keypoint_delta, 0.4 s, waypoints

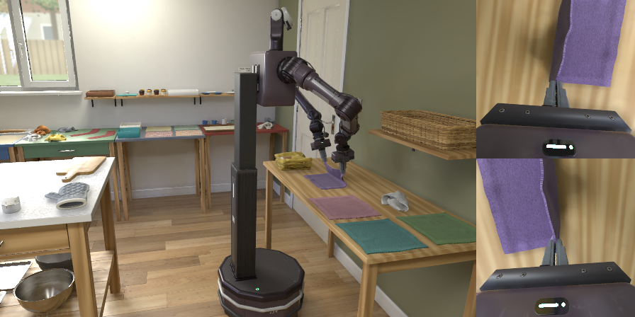R 574 584 1840, 13 97 21, 97 -17 18, 2. L 527 584 2060, 24 93 -29, -95 16 -26, 1. Base. Camera 676, 0 27 96, 100 0 0

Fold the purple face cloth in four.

R460507488530495506521493504 L459507487530495508521493507 B500500500
